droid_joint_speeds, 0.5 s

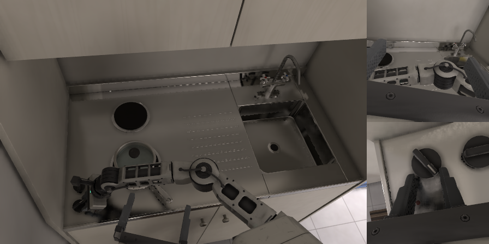R joints 85 13 -101 51 -81 46 -10, 656 -36 26, 37 37 -85, 71 -71 0, 32. L joints 79 19 -37 125 -116 65 32, 364 -69 445, 40 -91 -9, -92 -40 0, 110. Torso joints 418. Camera 258 87 1039, 26 -51 -82, -82 -56 9

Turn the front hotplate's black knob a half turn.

[0.18, -0.06, -0.33, 0.32, -0.48, -0.08, 1.35, 0.71, 0.00, 0.00, 0.00, 0.00, 0.00, 0.00, 0.00, 0.00, 0.000]
